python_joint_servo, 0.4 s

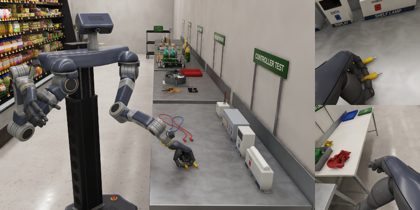R joints 89 57 -24 114 71 -102 64, 382 -447 317, 58 52 -63, 59 -80 -11, 96, tips 15 -12 123, 21 106 124, 4 106 125, -13 107 122, -28 104 102. L joints -48 57 58 50 -79 -62 89, 659 50 -4, 32 -15 -93, -43 -90 0, 0, tips 18 -36 106, 19 -56 108, 6 -44 67, -10 -40 60, -21 -40 55. Torso joints 568. Base. Camera 1449 -968 706, -66 69 -30, 72 70 1
right.servo_j([1.552, 0.987, -0.414, 1.992, 1.233, -1.779, 1.122])
right.gripper.move(0.096)
right.move_thumb(0.015, -0.012, 0.123)
right.move_index(0.021, 0.106, 0.124)
right.move_middle(0.004, 0.106, 0.125)
right.move_ring(-0.013, 0.107, 0.122)
right.move_little(-0.028, 0.104, 0.102)
left.servo_j([-0.845, 0.995, 1.019, 0.864, -1.383, -1.086, 1.551])
left.gripper.move(0.000)
left.move_thumb(0.018, -0.036, 0.106)
left.move_index(0.019, -0.056, 0.108)
left.move_middle(0.006, -0.044, 0.067)
left.move_ring(-0.010, -0.040, 0.060)
left.move_little(-0.021, -0.040, 0.055)
torso.move(0.568)
base.move(0.000, 0.000, 0.000)

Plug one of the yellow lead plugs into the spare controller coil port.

right.servo_j([1.553, 0.987, -0.413, 1.991, 1.234, -1.780, 1.121])
left.servo_j([-0.867, 1.028, 1.044, 0.913, -1.397, -1.108, 1.498])
left.move_thumb(0.021, -0.059, 0.091)
left.move_index(0.024, -0.035, 0.091)
left.move_middle(0.006, -0.044, 0.064)
left.move_ring(-0.010, -0.041, 0.058)
left.move_little(-0.021, -0.041, 0.052)
